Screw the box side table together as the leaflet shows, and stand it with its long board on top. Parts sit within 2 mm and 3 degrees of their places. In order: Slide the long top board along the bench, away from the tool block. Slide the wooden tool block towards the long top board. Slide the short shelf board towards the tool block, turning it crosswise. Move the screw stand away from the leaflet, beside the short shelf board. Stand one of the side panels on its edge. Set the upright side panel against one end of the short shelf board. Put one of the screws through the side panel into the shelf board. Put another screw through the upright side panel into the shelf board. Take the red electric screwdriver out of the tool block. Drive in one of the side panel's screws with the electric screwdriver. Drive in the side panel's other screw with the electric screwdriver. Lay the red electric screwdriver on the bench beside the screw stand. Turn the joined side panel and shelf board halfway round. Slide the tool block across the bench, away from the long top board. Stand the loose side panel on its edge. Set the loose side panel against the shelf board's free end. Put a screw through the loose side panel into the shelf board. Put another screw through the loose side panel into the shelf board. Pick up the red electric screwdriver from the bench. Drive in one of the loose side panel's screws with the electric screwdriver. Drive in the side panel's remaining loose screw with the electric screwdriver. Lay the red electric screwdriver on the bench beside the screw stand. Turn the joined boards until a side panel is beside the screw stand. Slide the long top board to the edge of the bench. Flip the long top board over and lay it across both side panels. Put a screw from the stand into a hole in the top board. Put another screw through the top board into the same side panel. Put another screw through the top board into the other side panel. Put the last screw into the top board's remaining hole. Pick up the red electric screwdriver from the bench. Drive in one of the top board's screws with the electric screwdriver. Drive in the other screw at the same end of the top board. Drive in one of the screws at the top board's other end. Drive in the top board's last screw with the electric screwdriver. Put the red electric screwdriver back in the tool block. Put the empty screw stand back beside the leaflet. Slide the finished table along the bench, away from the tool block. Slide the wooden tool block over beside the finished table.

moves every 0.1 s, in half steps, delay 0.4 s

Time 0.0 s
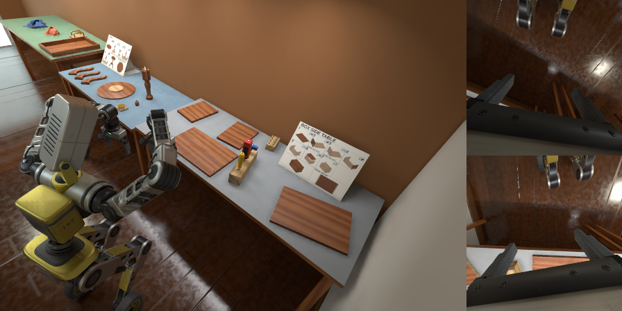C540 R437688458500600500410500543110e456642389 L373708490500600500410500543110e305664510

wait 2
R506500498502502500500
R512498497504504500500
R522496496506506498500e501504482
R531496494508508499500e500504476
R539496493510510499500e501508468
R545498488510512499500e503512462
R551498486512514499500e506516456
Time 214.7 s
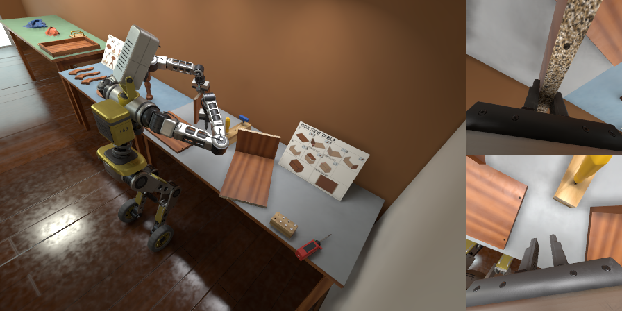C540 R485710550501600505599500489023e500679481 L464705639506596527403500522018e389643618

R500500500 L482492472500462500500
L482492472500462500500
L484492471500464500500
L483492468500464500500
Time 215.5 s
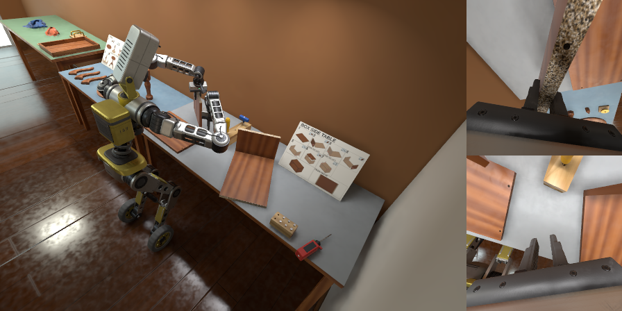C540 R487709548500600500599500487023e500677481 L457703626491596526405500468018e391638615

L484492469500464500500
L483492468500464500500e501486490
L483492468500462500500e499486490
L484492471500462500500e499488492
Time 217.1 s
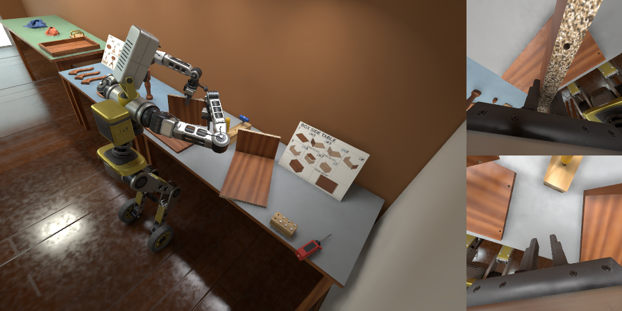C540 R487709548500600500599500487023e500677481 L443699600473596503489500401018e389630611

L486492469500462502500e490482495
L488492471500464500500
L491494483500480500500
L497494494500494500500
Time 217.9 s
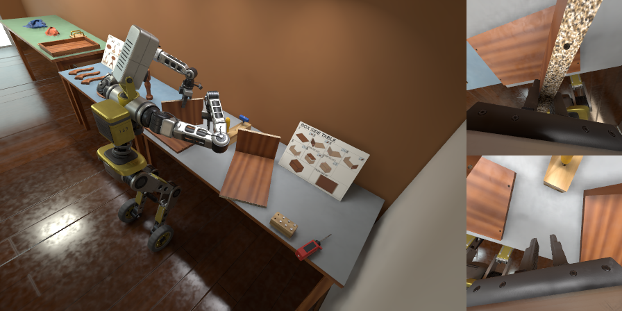C540 R487709548500600500599500487023e500677481 L438698590474596491533500406018e385624610

B495500488
B492500479
B489500470
R500500498 B486501462
L500496498 B483501455
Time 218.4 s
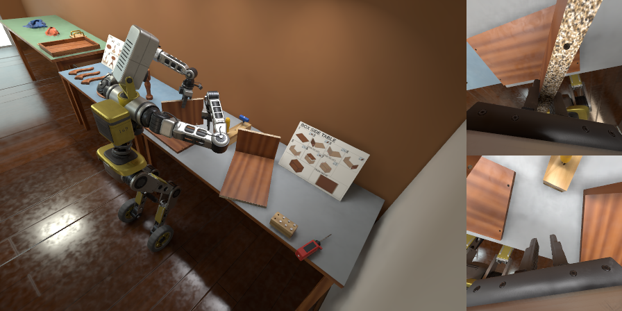C540 R487709547500600500599500486023e499677480 L438698589474596491532500405018e385624610

R498498498 L500496498 B480501448
B478501441
R500500498500502500500 B476501435
B473502430
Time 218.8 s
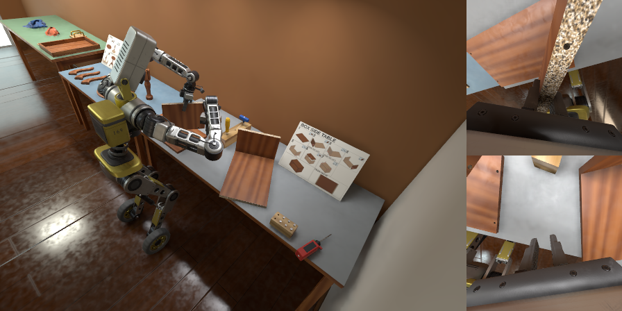C540 R485709529500600500597500475023e489677461 L442698577473596494521500402018e391624603

L500496498 B471502426
R498498498 B471502422
B470502419
B469503417
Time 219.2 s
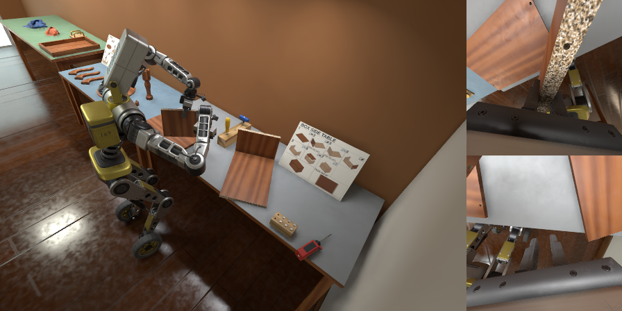C540 R477709501500600500590500456023e468677433 L444698556472596499502500400018e399624591

B468503417
B469502417
B469502418
B470502419
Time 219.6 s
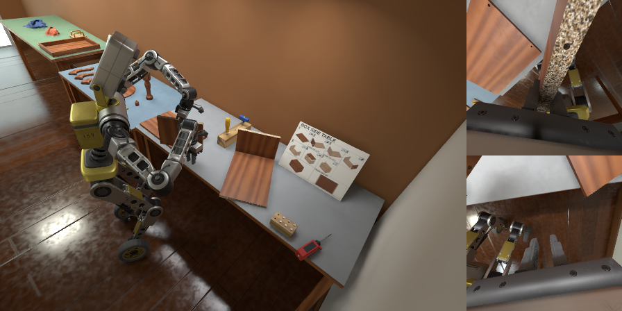C540 R460709468500600500577500436023e435677405 L441698530473596506478500402018e406624575

B471502422
B472502426
B473502430
B476502435
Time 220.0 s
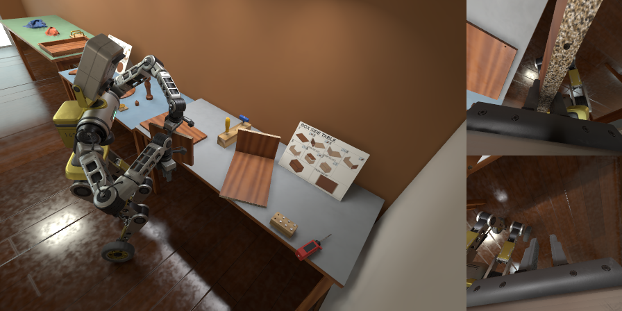C540 R435709440500600500559500419023e395677384 L431698504475596512455500411018e409624557

R500500502 B478501442
B481501449
B483501456
B486500463
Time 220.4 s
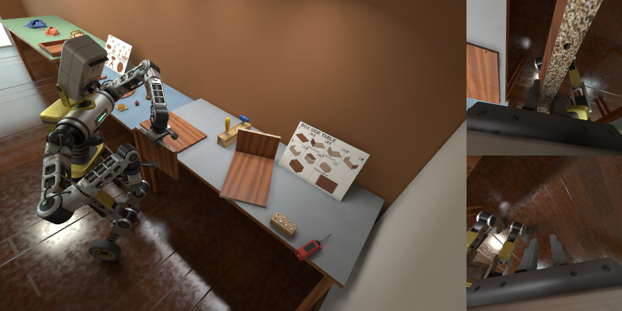C540 R411709424500600500543500409023e366677377 L420698487478596517439500421018e408624545

L502498502 B489500471
R502500500 B493500480
B496500488
R502500502500498500500 L502496502
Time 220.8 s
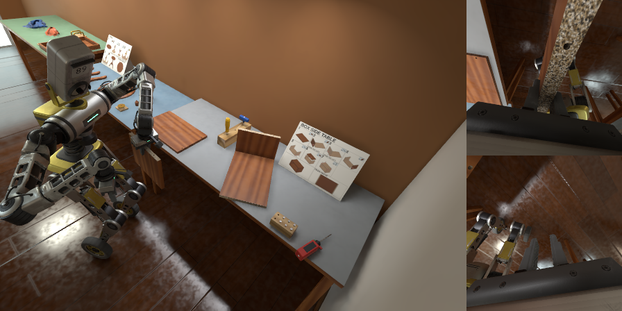C540 R389709413500600500528500404023e333677374 L408698475481596520427500432018e404624531

B505500497
B514500495
B522500490
B529500486
